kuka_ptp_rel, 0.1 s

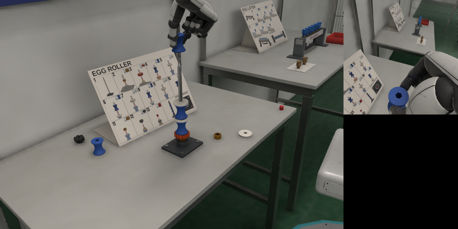R joints -35 20 70 -87 124 97, 638 170 390, 45 -8 -89, -17 -99 0, 10, tips 21 44 176, 22 88 178, 10 64 89, -14 61 79, -31 60 72. Torso joints 405. Base. Camera 99 982 617, 52 -73 -44, -83 -56 -5

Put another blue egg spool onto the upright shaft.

PTP_REL {A1 -0.01, A2 -0.09, A3 0.74, A4 0.49, A5 -0.73, A6 0.89}
GRIP(0.0)
